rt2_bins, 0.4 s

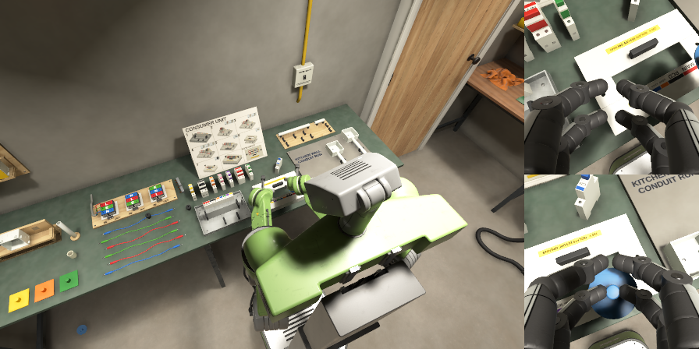R 524 -143 990, 58 -20 -79, -33 -95 0, 3, tips 18 -10 144, 18 9 144, -18 15 146, -18 -13 146. L 521 19 990, 54 -30 -79, -49 -87 0, 8, tips 18 12 147, 18 -12 147, -18 -12 147, -18 12 147. Base. Camera -174 313 2161, 55 -23 -80, -39 -92 -1

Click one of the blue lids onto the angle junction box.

0 128 128 128 128 128 128 255 128 123 130 128 135 130 128 135 131 128 121 131 128 128 128 128 128 128 239 128 128 128 128 128 128 128 128 128 128 128 128 128 123 128
